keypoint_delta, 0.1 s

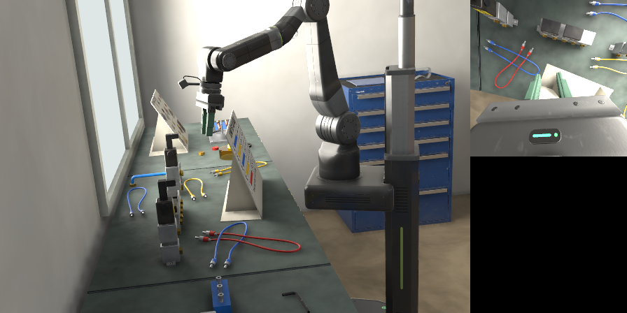R -120 375 1653, -16 98 -9, -40 2 92, 30. Base. Camera 678, -2 27 96, 100 8 0

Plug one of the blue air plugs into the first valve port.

R508534462504500497494499492 B500500500
